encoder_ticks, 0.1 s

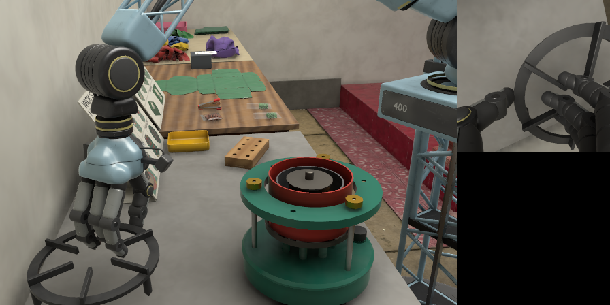R joints 35 51 35 93 -34 43 -21, 792 -125 113, 7 5 -100, 82 56 9, 37, tips 0 -39 175, 30 43 178, 0 22 175, -30 42 179. Torso joints 507. Base. Camera 967 553 540, -46 -79 -39, -86 51 -3
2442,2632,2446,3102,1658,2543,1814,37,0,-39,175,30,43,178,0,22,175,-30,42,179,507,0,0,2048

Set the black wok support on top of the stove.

2467,2597,2476,3118,1674,2566,1795,22,0,-8,166,30,21,174,0,21,175,-30,20,175,507,0,0,2048
